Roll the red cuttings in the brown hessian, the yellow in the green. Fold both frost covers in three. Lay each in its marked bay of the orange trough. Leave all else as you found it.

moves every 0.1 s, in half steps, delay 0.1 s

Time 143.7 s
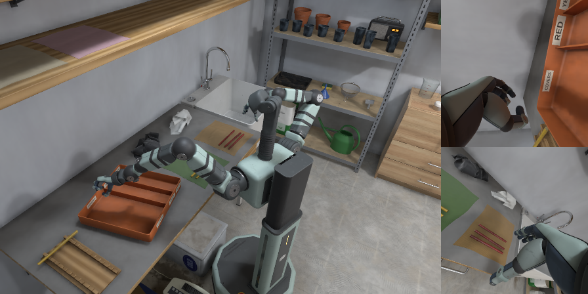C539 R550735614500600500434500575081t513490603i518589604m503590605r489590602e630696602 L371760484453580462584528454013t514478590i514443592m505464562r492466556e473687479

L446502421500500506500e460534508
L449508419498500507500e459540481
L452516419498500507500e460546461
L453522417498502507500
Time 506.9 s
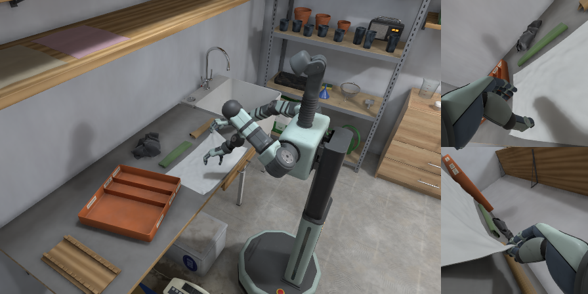C539 R497788646439575476430434473000t514540602i518545605m503540606r489538602e590733637 L499770558485599498599515497060t513497604i518424606m503424605r489424602e521674529

R502498493 B499494504
R503496492 B499494504
R500494492 B499494504
R500496492500502500500 B499493504
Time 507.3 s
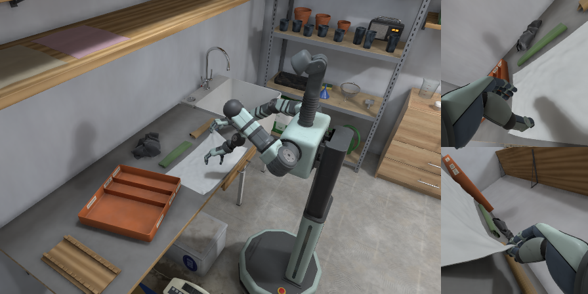C539 R497788646439575475430434473000t514540602i518545605m503540606r489538602e590731639 L500770559485599497599515498060t513497604i518424606m503424605r489424602e522674530

R500496492 B499492505
R502498493501502501500 B499492505
R502498493501502501500 B499492505
R502496490500502500500 B499492505
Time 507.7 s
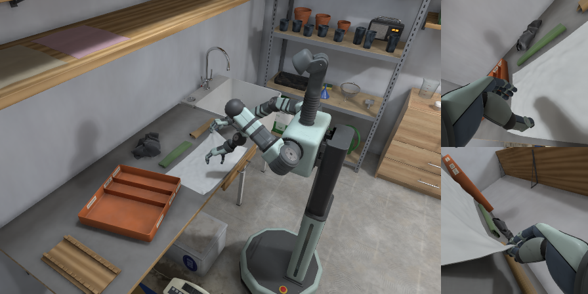C539 R497788646438575476430434473000t514540602i518545605m503540606r489538602e591730642 L501770560485599497599515499060t513497604i518424606m503424605r489424602e524674531

R500496489500502500500 B499491506
R500496489500502500500 B499490506
R500496492500502500500 B499490506
R500498492500502500500 B499490506
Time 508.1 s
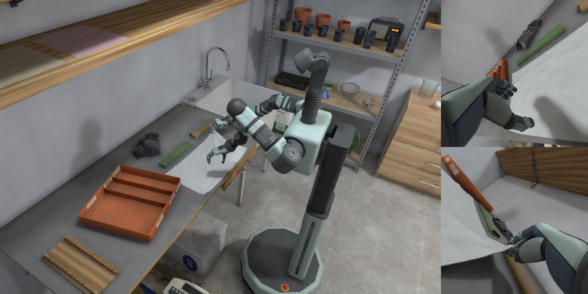C539 R497788646438575476430434473000t514540602i518545605m503540606r489538602e591728646 L503770561485599497599515501060t513497604i518424606m503424605r489424602e527674534

R500498489500504500500 B498490507
R500498489 B498489507
R500496489500502500500 B499488507
R500496489500502500500 B499488507
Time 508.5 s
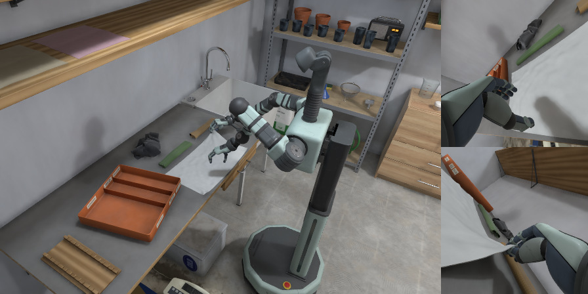C539 R497788646438575476430434473000t514540602i518545605m503540606r489538602e591727649 L505770562485599497599515503060t513497604i518424606m503424605r489424602e529674535

R500498492500504500500 B498488508
R500498489 B498488508
R502496487501502501500 B498487508
R500496489501504501500 B498487508
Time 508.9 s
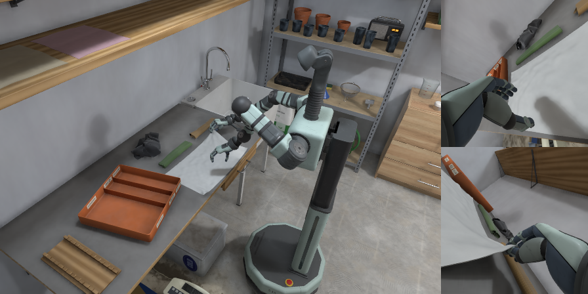C539 R497788646438575476430434473000t514540602i518545605m503540606r489538602e592725655 L508770564486599496599515506060t513497604i518424606m503424605r489424602e532674538

R499498490500504500500 B499486509
R499498490500504500500 B499486509
R499498487 B498486509
R500498489500502500500 B498486509
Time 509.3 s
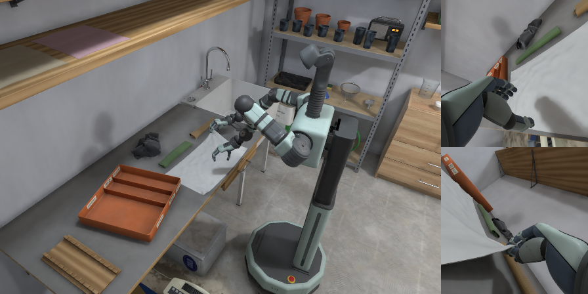C539 R497788646438575476430434473000t514540602i518545605m503540606r489538602e591724658 L509770567486599496599515508060t513497604i518424606m503424605r489424602e534674540

R502496487500504500500 B498485509
R502496487500504500500 B498485509
R500498489500504500500 B498485510
R499498487500504500500 B498484510
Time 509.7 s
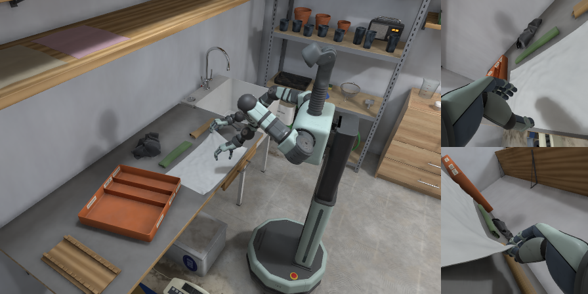C539 R497788646438575475430434473000t514540602i518545605m503540606r489538602e591723663 L512770569486599496598515511060t513497604i518424606m503424605r489424602e538674543

R497498486500504500500 B498484510
R500498489501504499500 B498484510
R500498489501504501500 B498484510
R500498486501504501500 B498484510
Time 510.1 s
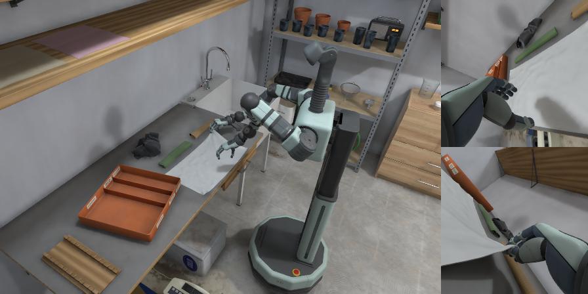C539 R497788646439575476430434473000t514540602i518545605m503540606r489538602e591722668 L515770571486599495598515514060t513497604i518424606m503424605r489424602e541674547

R500498486500504500500 B498484511
R499496487500504500500 B498483511
R499496487500504500500 B498483511
R499498487500504500500 B498483510
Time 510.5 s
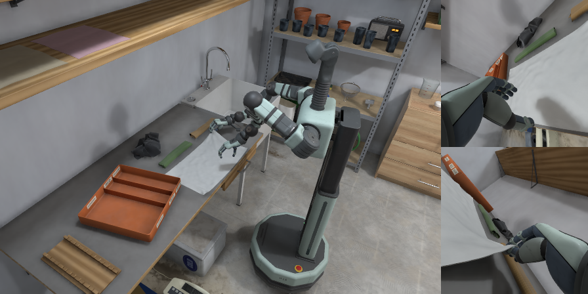C539 R497788646438575476430434473000t514540602i518545605m503540606r489538602e590721674 L518770574486599495597515517060t513497604i518424606m503424605r489424602e546674551

R499498487500504500500 B498483510
R500498486500504500500 B498483511
R499498484500504500500 B497483511
R497498486500504500500 B497482511
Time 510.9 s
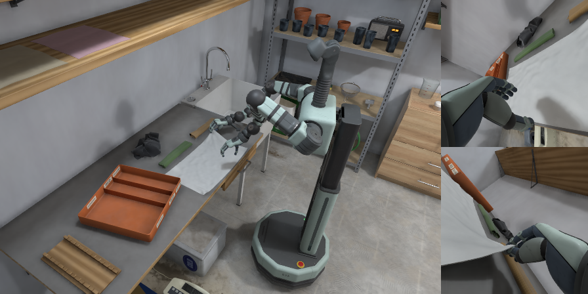C539 R497788646439575476430434473000t514540602i518545605m503540606r489538602e589721678 L520770577486599494597515520060t513497604i518424606m503424605r489424602e548674554

R500496486500504500500 B498482511
R502498487501504501500 B498483511
R499500487501504501500 B498483511
R499498487500504500500 B498482511
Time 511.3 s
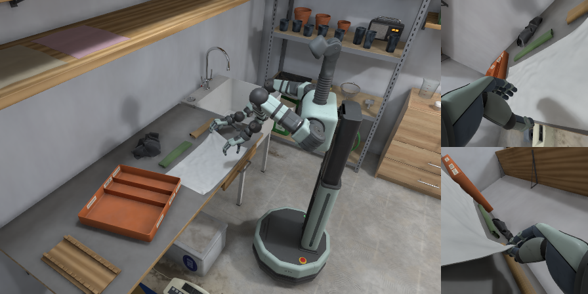C539 R497788646438575476430434472000t514540602i518545605m503540606r489538602e587721683 L524770581486599494596515524060t513497604i518424606m503424605r489424602e553674559

R500496486500504500500 B498482511
R500498489500504500500 B498482511
R499498487500506500500 B498482511
R500498486 B497482512
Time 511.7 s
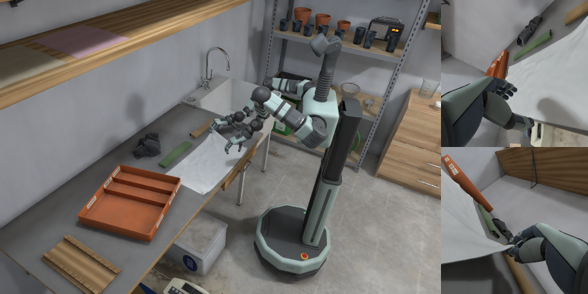C539 R497788646438575476430434473000t514540602i518545605m503540606r489538602e586721687 L526770584487599493595515526060t513497604i518424606m503424605r489424602e555674562

R500498486500504500500 B497483512
R500498486500504500500 B498483511
R499498487500504500500 B498483510
R499498487500504500500 B498482511
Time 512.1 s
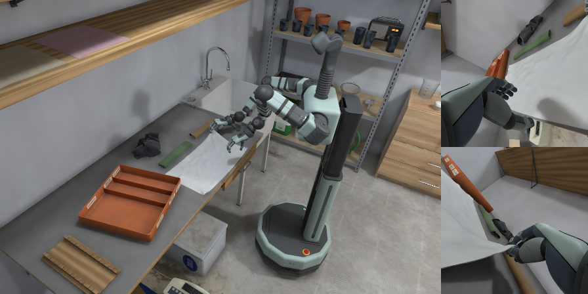C539 R497788646439575476430434473000t514540602i518545605m503540606r489538602e583721692 L529770587487599493594515530060t513497604i518424606m503424605r489424602e559674568

R500498489500506500500 B498482511
R500498489 B498483511
R500498486500504500500 B498483511
R500498486501504501500 B498483511
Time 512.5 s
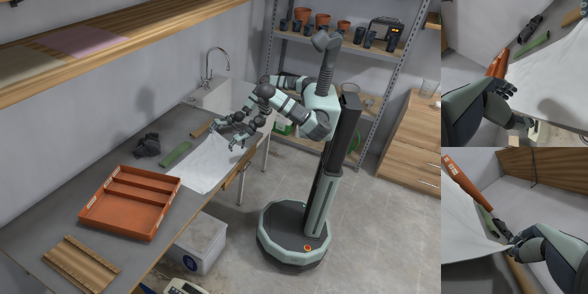C539 R497788646439575476430434473000t514540602i518545605m503540606r489538602e581721696 L531770591487599492593515533060t513497604i518424606m503424605r489424602e562674572

R499498487501504501500 B498483511
R499498490500504500500 B498483510
R500498489500504500500 B498483510
R500498489500504500500 B497484510
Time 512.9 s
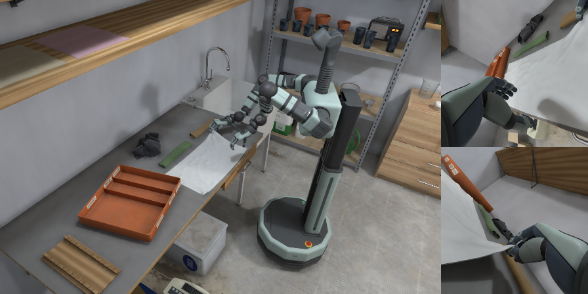C539 R497788646439575476430434473000t514540602i518545605m503540606r489538602e579721699 L533770594487599492592515536060t513497604i518424606m503424605r489424602e564674576

R500498486500504500500 B497484511
R500496486500504500500 B498484510
R500498489500504500500 B498484510
R499500490500504500500 B498485510
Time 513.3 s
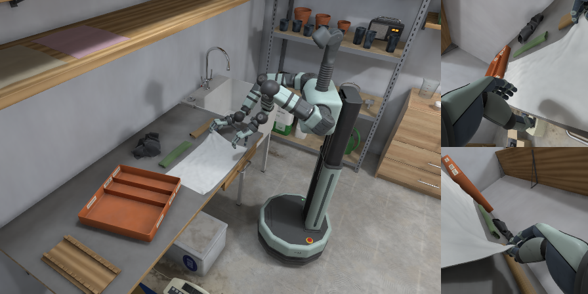C539 R497788646439575476430434473000t514540602i518545605m503540606r489538602e577722703 L535770597488599492591515539060t513497604i518424606m503424605r489424602e568674581

R500498489501504501500 B498485510
R502496487501504501500 B498485509
R500498489500504500500 B498485509
R500498489500504500500 B498485509
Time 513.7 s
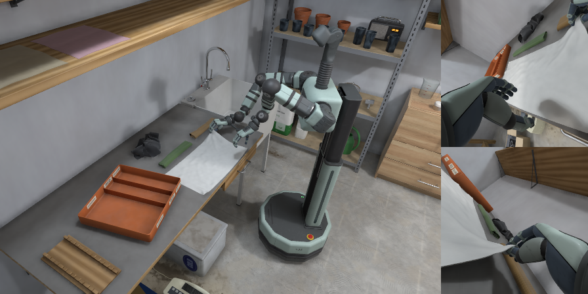C539 R497788646438575476430434473000t514540602i518545605m503540606r489538602e576722704 L537770600488599491590515541060t513497604i518424606m503424605r489424602e569674584

R500498492 B499485509
R502498490500502500500 B499486509
R500500489500504500500e500512494 B498487509
R500500489500504500500e500512494 B498487509
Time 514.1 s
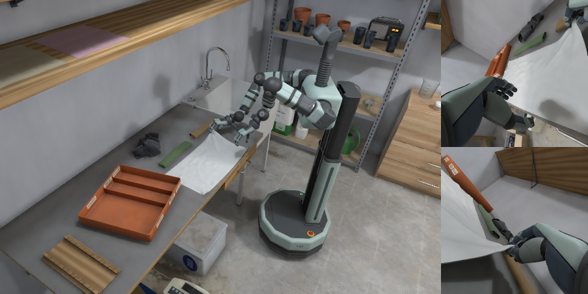C539 R497788646439575476430434472000t514540602i518545605m503540606r489538602e573723707 L538770603488599491589515544060t513497604i518424606m503424605r489424602e571674588

R502496490500504500500 B498487508
R502496490 B498487508
R500498492500502500500 B498487508
R500498492500504500500 B499488508
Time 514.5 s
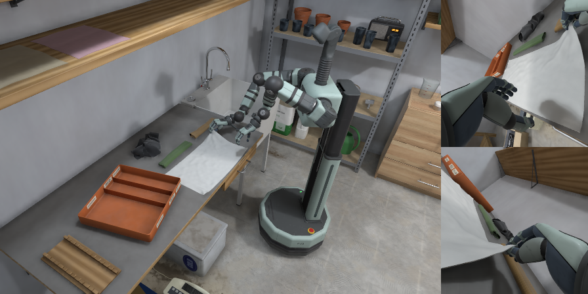C539 R497788646439575476430434472000t514540602i518545605m503540606r489538602e572724710 L540770606488599491587515546060t513497604i518424606m503424605r489424602e574674592

R500498492 B499488507
R500498492500502500500 B499489507
R500498492499502501500 B498489507
R503498492500502503500 B498490507
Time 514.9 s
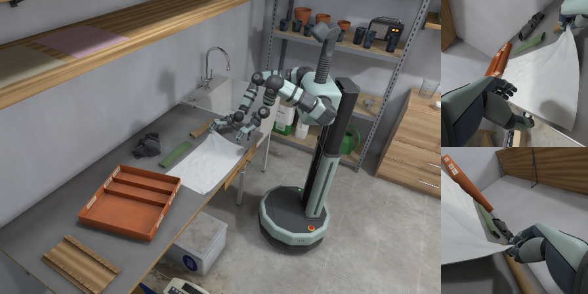C539 R496788646439575476430434473000t514540602i518545605m503540606r489538602e570724712 L541770608489599490586515548060t513497604i518424606m503424605r489424602e575674595

R503498492501502501500 B499490506
R502498493500504500500 B499490506
R500500494 B499490506
R500500494500502500500 B499491506
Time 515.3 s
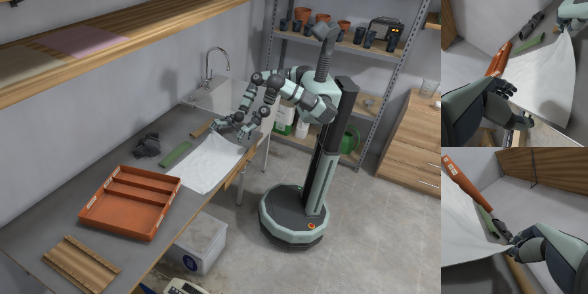C539 R497788645438575476430434473000t514540602i518545605m503540606r489538602e569725713 L542770610489599490586515550060t513497604i518424606m503424605r489424602e576674598

R500498494 B499492505
R502498493500502500500 B499492505
B499492505
R503498494500502500500 B499493505
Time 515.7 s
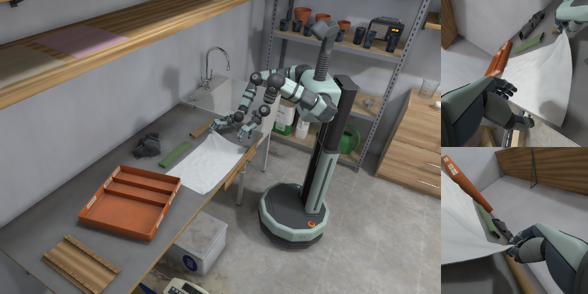C539 R497788646439575475430434473000t514540602i518545605m503540606r489538602e568726714 L543770612489599490585515551060t513497604i518424606m503424605r489424602e577674601

R501498496 B499494504
R502498493 B499494504
R502498493501502501500 B499494503
B499495503
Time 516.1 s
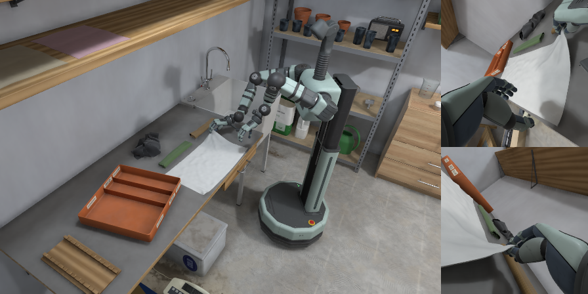C539 R497788645438575476430434473000t514540602i518545605m503540606r489538602e567726715 L543770614489599490584515552060t513497604i518424606m503424605r489424602e578674602

R501498499500502500500 B499495503
R501498496 B500495503
B500496503
B500497502
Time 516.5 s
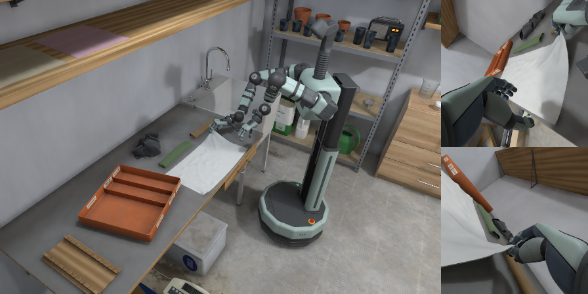C539 R497788646438575476430434473000t514540602i518545605m503540606r489538602e567726716 L544770615489599490584515553060t513497604i518424606m503424605r489424602e578674603

R501498496 B499497502
hold
B500498501
R503498497500502500500
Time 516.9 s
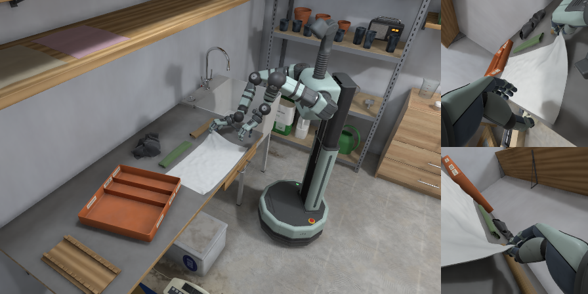C539 R497788646439575475430434472000t514540602i518545605m503540606r489538602e566726716 L544770615489599490583515553060t513497604i518424606m503424605r489424602e579674604

R501498499 B500499501
hold
hold
hold
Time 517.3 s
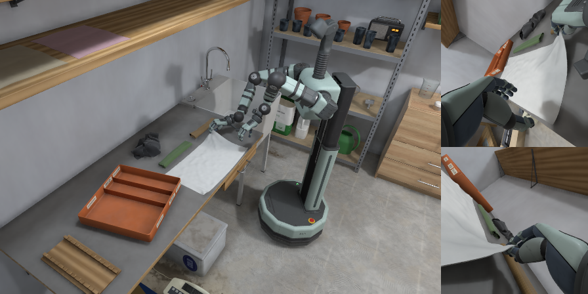C539 R497788646439575476430434473000t514540602i518545605m503540606r489538602e566726716 L544770615489599490583515553060t513497604i518424606m503424605r489424602e579674604

L501500499
L499510499503498497500
L496522501506496494500e494512500
L493536501507494490500
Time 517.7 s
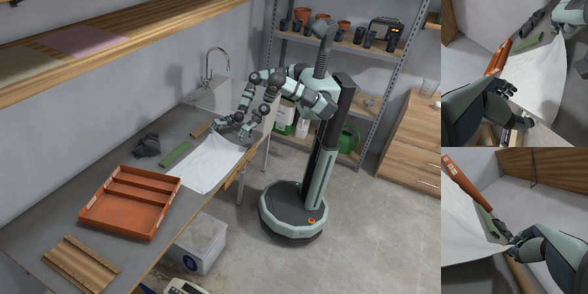C539 R497788646439575476430434473000t514540602i518545605m503540606r489538602e566726716 L544772615491599491583513554060t513497604i518424606m503424605r489424602e578674604

L490544504509492489500
L490550504507492490500
L491550503507494493500
L497544500506496494500
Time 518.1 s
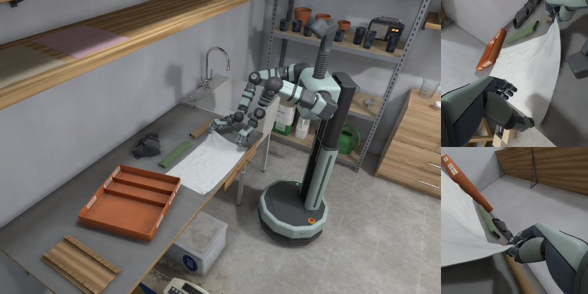C539 R497788646439575476430434473000t514540602i518545605m503540606r489538602e566726716 L541783616499600497580503560060t513497604i518424606m503424605r489424602e575682603

L501534499
L504526499
L504522501
L504520501
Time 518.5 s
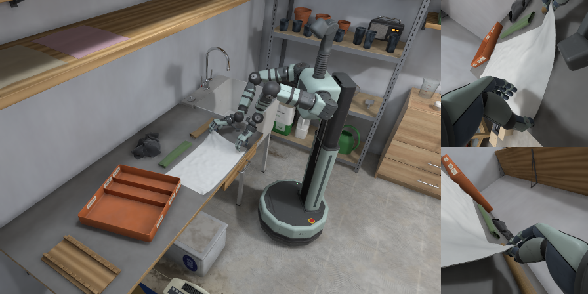C539 R497788646439575476430434473000t514540602i518545605m503540606r489538602e566726716 L541789616501600498580501560060t513497604i518424606m503424605r489424602e574687603

L503514500
L501506499
hold
hold
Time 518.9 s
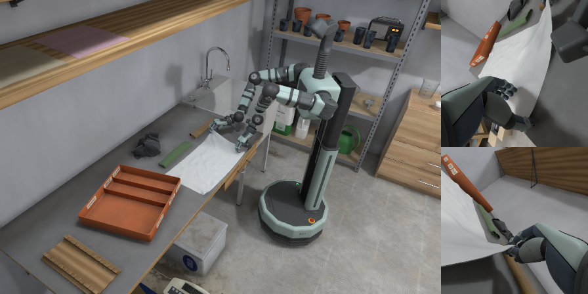C539 R497788646439575476430434473000t514540602i518545605m503540606r489538602e566726716 L541792616500600498580501560060t513497604i518424606m503424605r489424602e573689604

hold
L501502499
L501504499
L503506500
L503506500
L503506500
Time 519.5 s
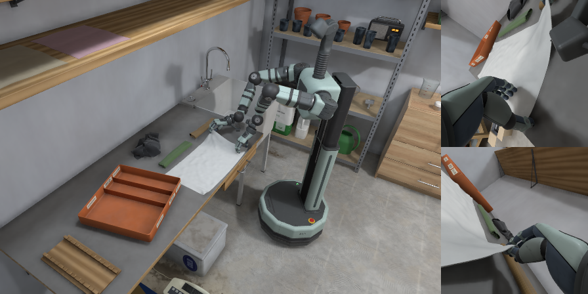C539 R497788646439575476430434473000t514540602i518545605m503540606r489538602e566726716 L541793616500600498580501560060t513497604i517425606m503424605r489424602e573690605

hold
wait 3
L504506499m501500500
hold
hold
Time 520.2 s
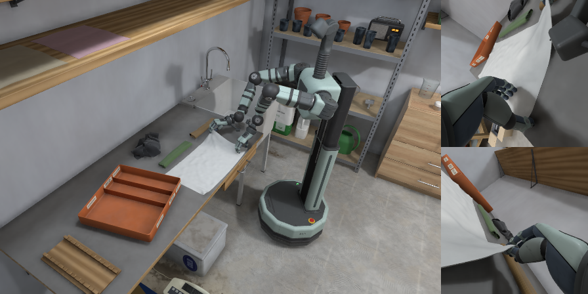C539 R497788646439575476430434473000t514540602i518545605m503540606r489538602e566726716 L541793616499600497580502560060t513497604i518425605m503424605r489424602e573690605

L501506499t500497500i500502500m500503500r500503500
Lt500489500i500505500r500506500
L500506497t501475498i500512500m500507500
L500506497t502462492i500521498m500511499r500505500
L499506496t503461489i500524497m500513498r500504500
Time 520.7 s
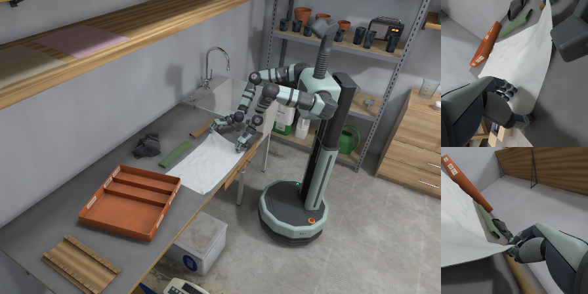C539 R497788646439575476430434473000t514540602i518545605m503540606r489538602e566726716 L540793616500600497580502560046t513487604i517428605m503429605r489429602e573690605

L501506499i500524495m500513498r500507500
L506506500t501494498i500518496m500510499r500509500
L506504500t499507505i500509499r500511500
L503504500t498510506i499505500m500503501r500507500
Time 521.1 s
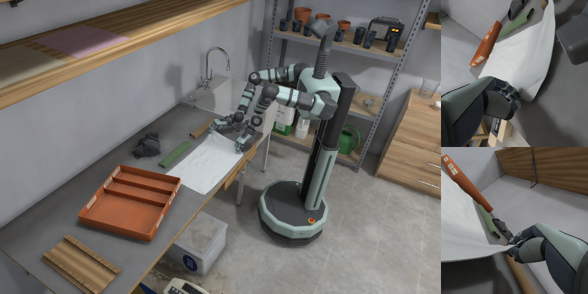C539 R497788645439575476430434473000t514540602i518545605m503540606r489538602e566726716 L539793615500600498580502560002t515459597i518445604m503444603r489439602e573690604

L501504499t498514506i500500501m500498502r500502500
Lt498516505i500496501m500497502
L501506499t499515503i500494501m500496501r500498500
L500506497t500507502i500497502m500499501r500502500
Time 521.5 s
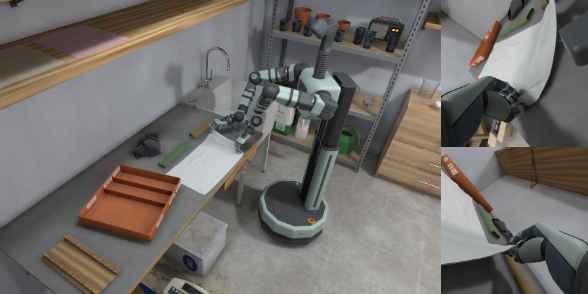C539 R497788646438575476430434473000t514540602i518545605m503540606r489538602e566726716 L539793615500600498580502560015t513472603i517446604m503444604r489441602e573690603

L499506496t500506501i500497502r500502500
L499506496t500501501i500499501m500502501r500504500
L499506496t500496499i500499500m500501500r500505500
L499506496t502482495i500506498m500504499r500506500
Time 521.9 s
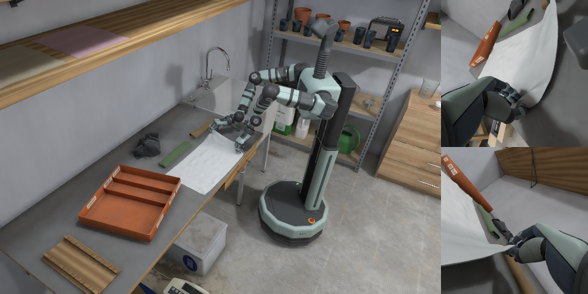C539 R497788646439575476430434473000t514540602i518545605m503540606r489538602e566726716 L538793614500600498580501560017t512476604i517448604m503445605r489444602e573690603

L497506494t504469487i500514495m500508497
L497504494t505468483i500516493m500509496
L501504496t504476486i499515494m500507497r500503500
L499504496m501506498
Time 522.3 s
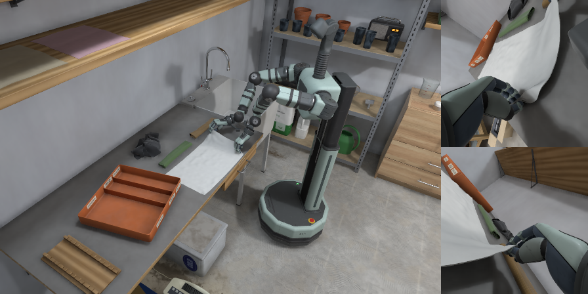C539 R497788645439575476430434473000t514540602i518545605m503540606r489538602e566726716 L537793614500600498580501560001t514464601i518451603m503450603r489449602e573690602

L497504494500500500500t503476486m501506498
Lt504475485i501517493m501507498r500502500
Lr500502500
Lt504474485i500517493r500503499
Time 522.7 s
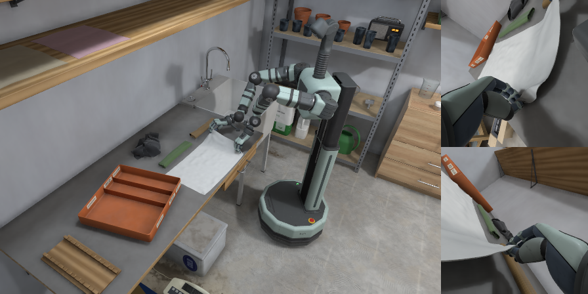C539 R497788646438575476430434473000t514540602i518545605m503540606r489538602e566726716 L537793613500600497580502560000t515464602i522452603m504450604r489451603e573690602

Lt502473484m500508496
Li493514494
Li492514494m500509496
R501498499501498499500 L501502501r501502500
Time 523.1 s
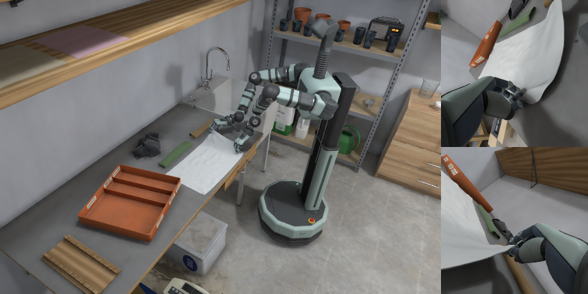C539 R497788645439575476430434473000t514540602i518545605m503540606r489538602e566726716 L536793613500600498580501560000t516464602i523452604m504451604r489452602e573690602

R499494496504496496500 L503498497500500500500i495516493
R497488491509494492500 L504492493500498503500t503472484i496518492
R496484490513494490500 L503482494t503472483
R493482490514492489500 L503476494499498504500i493516493r500502500
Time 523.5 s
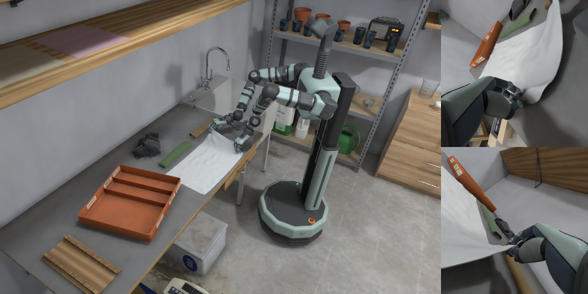C539 R496787645443579477428438468000t514540602i519546605m503540606r489538602e565724717 L536792613499600498580502561000t516464602i523452604m504451604r490453603e573690602

R493482487516490488500 L503476494499496504500i494518492
R492480486519490488500 L501476496499496504500
R490480481519490488500 L499476493499496504500t503471483m499509497r500502499
R490482481517490489500 L500480492
